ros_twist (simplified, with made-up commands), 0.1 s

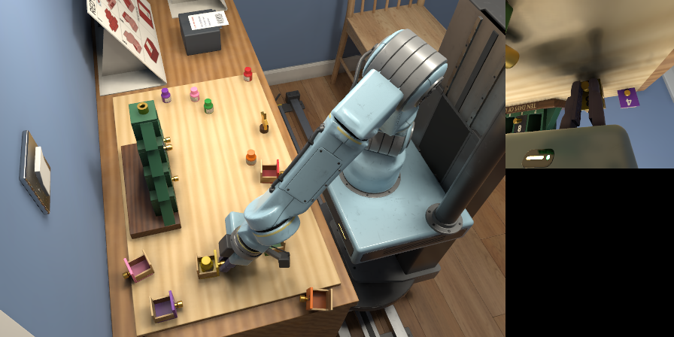R 504 219 831, 47 -6 -88, 13 99 0, 11. Camera 552 618 1678, -16 -59 -79, -97 25 0

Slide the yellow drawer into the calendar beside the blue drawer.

twist: {linear: {x: -0.003, y: -0.009, z: 0.070}, angular: {x: 0.00, y: 0.00, z: 0.00}}
gripper: {position: 0.000}
